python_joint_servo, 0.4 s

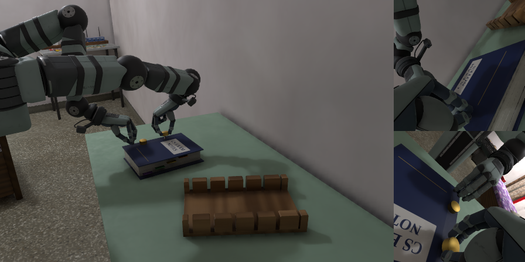R joints 91 -1 25 29 -45 -94 -97, 530 -65 72, 0 0 -100, -87 49 0, 17, tips 12 23 104, 20 51 105, 5 54 106, -8 36 47. L joints 115 -10 44 127 43 63 8, 410 -51 65, 32 -18 -93, -80 47 -37, 0, tips 12 -36 102, 19 -42 105, 4 -41 105, -10 -42 102. Torso joints 673. Base. Camera 30 -984 488, 53 76 -37, 81 -58 -4
right.servo_j([1.581, -0.017, 0.430, 0.500, -0.784, -1.647, -1.688])
right.gripper.move(0.017)
right.move_thumb(0.012, 0.023, 0.104)
right.move_index(0.020, 0.051, 0.105)
right.move_middle(0.005, 0.054, 0.106)
right.move_ring(-0.008, 0.036, 0.047)
left.servo_j([2.010, -0.181, 0.774, 2.212, 0.755, 1.104, 0.148])
left.gripper.move(0.000)
left.move_thumb(0.012, -0.036, 0.102)
left.move_index(0.019, -0.042, 0.105)
left.move_middle(0.004, -0.041, 0.105)
left.move_ring(-0.010, -0.042, 0.102)
torso.move(0.673)
base.move(0.000, 0.000, 0.000)

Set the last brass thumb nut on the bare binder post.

right.servo_j([1.573, -0.021, 0.422, 0.499, -0.788, -1.637, -1.687])
right.gripper.move(0.002)
right.move_thumb(0.013, 0.033, 0.102)
right.move_index(0.020, 0.049, 0.105)
right.move_middle(0.005, 0.048, 0.103)
right.move_ring(-0.008, 0.037, 0.047)
left.move_index(0.018, -0.040, 0.105)
left.move_ring(-0.010, -0.043, 0.102)
